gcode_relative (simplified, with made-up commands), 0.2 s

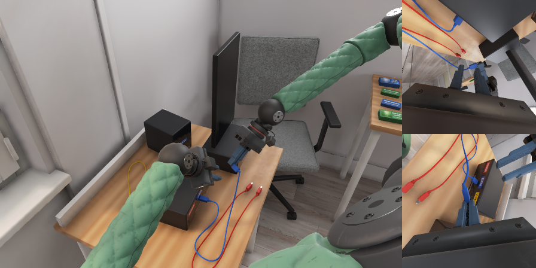R 604 -31 884, 5 72 -69, 16 68 72, 3. L 572 73 925, 5 -70 -71, 82 -38 43, 24. Base. Camera 89 499 1596, 62 -47 -63, -61 -79 -1

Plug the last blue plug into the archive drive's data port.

T1 G91 G1 X0.0 Y0.0 Z0.0 A0.0 B0.0 C0.0 S0.0
T2 G91 G1 X0.4 Y-9.8 Z-3.0 A0.8 B-5.2 C-5.9 S24.2
